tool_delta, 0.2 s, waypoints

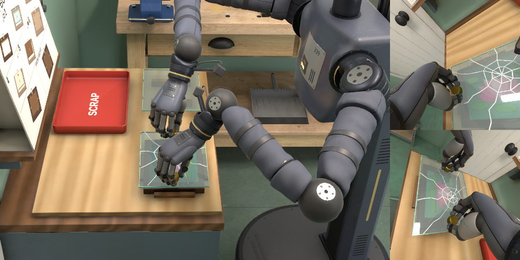R -24 1024 1382, 0 100 1, -45 1 -89, 15, tips 16 32 124, 21 63 125, 4 62 124, -13 58 121, -28 61 109. L -16 1024 1207, 0 100 0, 94 0 33, 15, tips 15 -32 124, 22 -63 125, 4 -63 124, -13 -59 121, -27 -61 110. Base. Camera 1092, 2 59 81, 100 -3 0

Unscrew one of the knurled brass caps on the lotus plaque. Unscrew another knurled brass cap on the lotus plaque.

R498501499499500474486t500504498i501497499m499499500r500500500l500500500 L499499499500500473486t500496499i500503499m500501500r500499500l500500500 B500500500
